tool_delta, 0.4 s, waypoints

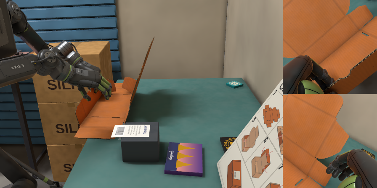R -176 383 950, 17 93 34, 97 -22 12, 48, tips 15 15 124, 21 78 126, 4 78 126, -13 79 122, -28 81 109. L -232 462 1208, 13 99 -5, -96 14 23, 0, tips 16 -38 123, 22 -51 125, 5 -50 124, -12 -48 121, -28 -49 110. Base. Camera 1297, -2 38 93, 100 5 0

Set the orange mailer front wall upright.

R500500500500500500499t500500500i500500500m500500500r500501500l500501500 L500500500500500500502t500504500i501497500m500497500r500496500l500496500 B500500500
